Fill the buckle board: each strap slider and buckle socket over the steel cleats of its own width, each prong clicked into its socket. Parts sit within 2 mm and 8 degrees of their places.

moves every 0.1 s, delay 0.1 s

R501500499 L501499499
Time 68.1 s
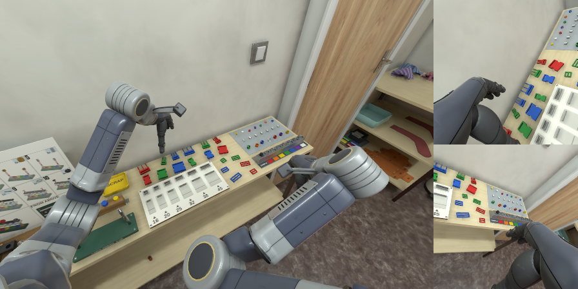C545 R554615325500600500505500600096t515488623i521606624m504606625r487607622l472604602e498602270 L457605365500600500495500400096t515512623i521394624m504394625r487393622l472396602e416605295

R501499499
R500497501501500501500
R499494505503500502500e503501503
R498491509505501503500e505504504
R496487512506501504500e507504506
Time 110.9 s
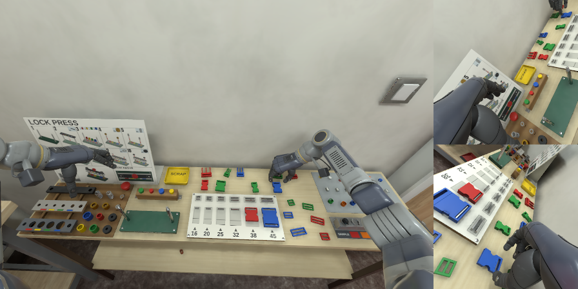C545 R562660359500600500400500506025t515519624i515575626m506544575r490540566l479539560e592600286 L412609326500600500446500416096t515512623i521394624m504394625r487393622l472396602e392612253

hold
hold
hold
R500504499
R500509499
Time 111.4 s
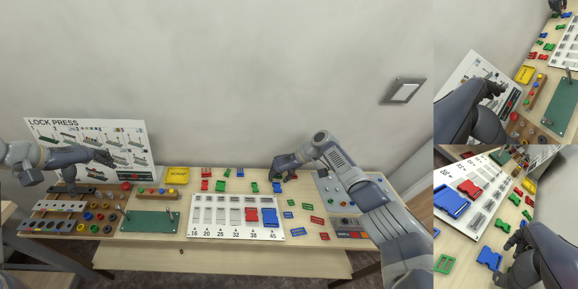C545 R562661360500600500400500506025t515519624i515575626m506544575r490540566l479539560e592600287 L412609326500600500446500416096t515512623i521394624m504394625r487393622l472396602e392612253

R500510499
R500508499
R500507498
R500505498
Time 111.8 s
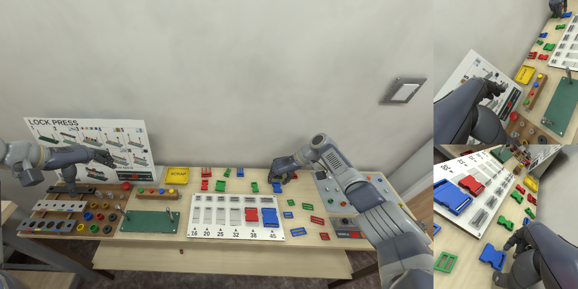C545 R562665360500600500400500506025t515519624i515575626m506544575r490540566l479539560e590601287 L412609326500600500446500416096t515512623i521394624m504394625r487393622l472396602e392612253

R500502499
hold
hold
hold
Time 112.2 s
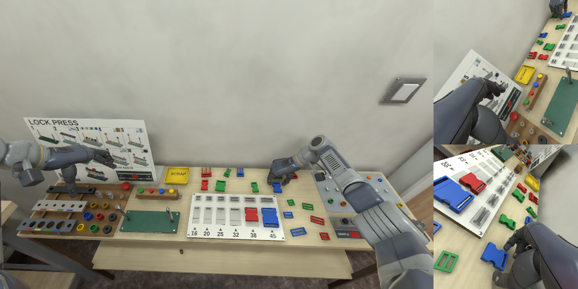C545 R562666360500600500400500506025t515519624i515575626m506544575r490540566l479539560e590602287 L412609326500600500446500416096t515512623i521394624m504394625r487393622l472396602e392612253

Rt500506500i500494500
hold
Ri500494500
Rt500504500i500494500
Rt500502499i500496499
Rt500508498i501491498m500500498r500501498l500500498
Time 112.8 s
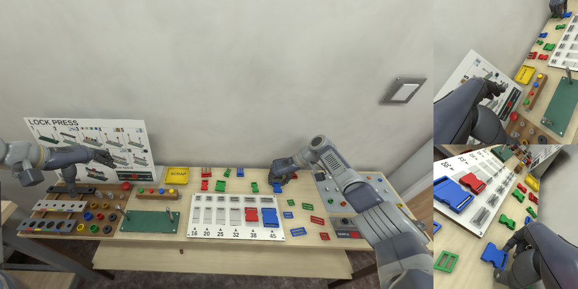C545 R562666360500600500400500506018t515524625i515569626m506543574r490540566l479539560e590602287 L412609326500600500446500416096t515512623i521394624m504394625r487393622l472396602e392612253

Rt501514496i502487496m501500497r500500497
Rt501515496i502486496m501500497l501500497
R500497499i502486496m500500497r500500497
R500494499m500500497r500500497l501501497
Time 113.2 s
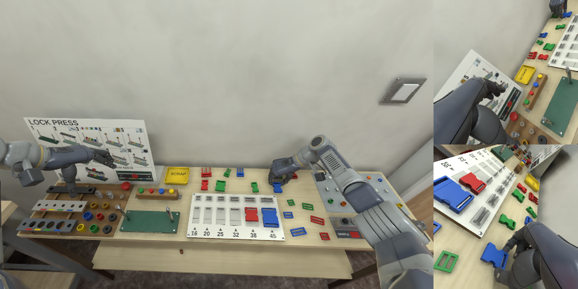C545 R562666360500600500400500506016t515525624i515568625m507544572r490540563l479539557e590602287 L412609326500600500446500416096t515512623i521394624m504394625r487393622l472396602e392612253

R498488497t501514497m500500497r500500497
R493482495m500500497r500500497l500500498
R484479491m500500497r500500497l500500498e508500493
R472479485e508504490
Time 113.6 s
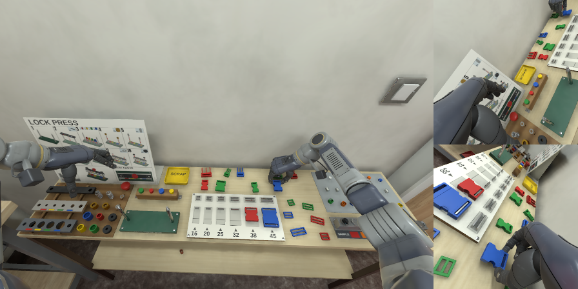C545 R561661359500600500400500506016t515525624i516568625m507544568r491540560l479540554e592602286 L412609326500600500446500416096t515512623i521394624m504394625r487393622l472396602e392612253

R462483480m500500497r499501498l500501498e504509489
R456489477500499501500e499511490
R454494476
R454498476t502515497m500501498r500502499l500501499
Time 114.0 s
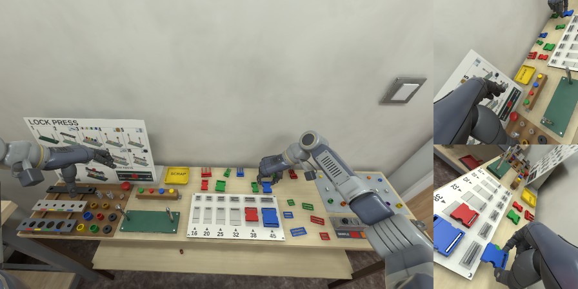C545 R545654352500600501400500505016t515525624i516568625m507544565r490541557l479541552e594605281 L412609326500600500446500416096t515512623i521394624m504394625r487393622l472396602e392612253

R453499477500500500500
R453499476
R453501476e489507502
R454502477
